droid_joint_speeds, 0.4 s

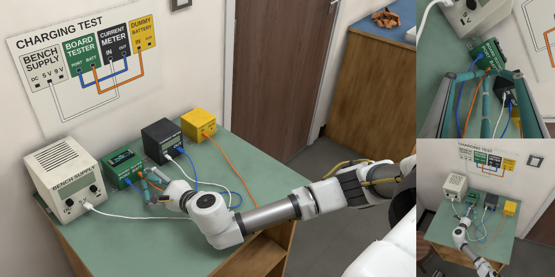R joints 34 28 -76 89 -37 -56 155, 699 -40 837, 95 6 -32, 22 -85 48, 7, tips 0 -9 200, 9 5 199, -9 5 200. Torso joints 387. Camera 13 280 1593, 60 -49 -64, -64 -77 -1

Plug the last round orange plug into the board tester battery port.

[0.00, 0.00, 0.00, 0.00, 0.00, 0.00, 0.00, 1.00, 0.000, 0.013, -0.005, -0.010, -0.007, -0.004, 0.011, -0.006, -0.005, 0.000]
